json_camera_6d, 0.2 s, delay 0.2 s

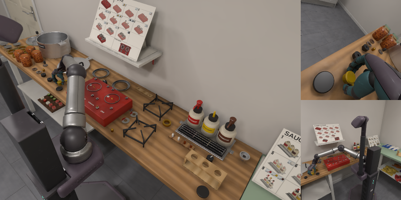R -670 -131 1522, -5 76 65, -94 -26 23, 35, tips 15 21 124, 24 70 126, 7 72 125, -10 40 66, -21 39 60. Base. Camera 942, 5 -76 -65
{"arm": {"position": [-0.670, -0.131, 1.522], "rotation": [-0.341, 0.602, -0.722, -0.939, -0.257, 0.229], "gripper": 0.035, "thumb": [0.015, 0.021, 0.124], "index": [0.024, 0.070, 0.126], "middle": [0.007, 0.072, 0.125], "ring": [-0.010, 0.040, 0.066], "little": [-0.021, 0.039, 0.060]}, "base": [0.000, 0.000, 0.000]}

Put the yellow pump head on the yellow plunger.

{"arm": {"position": [-0.670, -0.130, 1.522], "rotation": [-0.341, 0.602, -0.722, -0.939, -0.257, 0.230], "gripper": 0.022, "thumb": [0.015, 0.026, 0.124], "index": [0.024, 0.061, 0.126], "middle": [0.007, 0.064, 0.125], "ring": [-0.010, 0.040, 0.065], "little": [-0.021, 0.039, 0.060]}, "base": [0.000, 0.000, 0.000]}
